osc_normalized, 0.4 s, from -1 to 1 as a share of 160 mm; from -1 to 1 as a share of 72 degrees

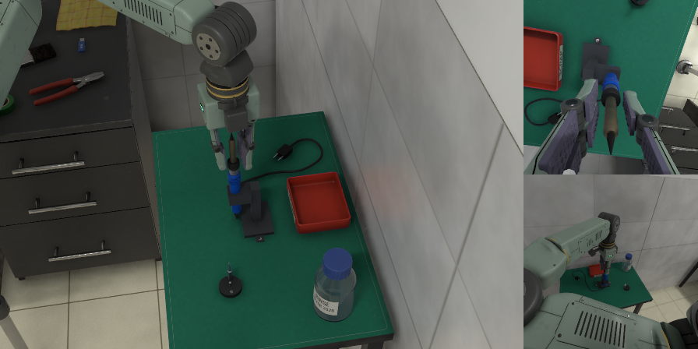R 624 115 177, 0 0 -100, -97 -23 0, 26. Camera 619 -687 1020, 4 67 -74, 100 -8 -2

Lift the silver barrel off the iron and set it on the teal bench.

[0.001, -0.001, 0.003, 0.001, -0.001, -0.647, 0.56]
